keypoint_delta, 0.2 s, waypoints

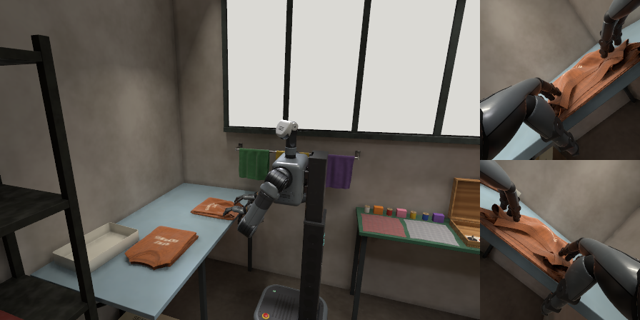R 7 867 1875, -46 88 11, -85 -47 22, 96, tips 17 -9 123, 29 102 124, 6 104 124, -18 103 121. L -59 873 1707, -44 87 20, 79 49 -36, 96, tips 17 10 123, 29 -103 124, 6 -103 124, -18 -103 121. Base. Camera 1680, 0 26 97, 100 1 0

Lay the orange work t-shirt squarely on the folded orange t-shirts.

R500501500504502499496498501t500499500i500500500m500500500r500501500 L500502500500500500500500500t500500500i500500500m500500500r500500500 B500500500
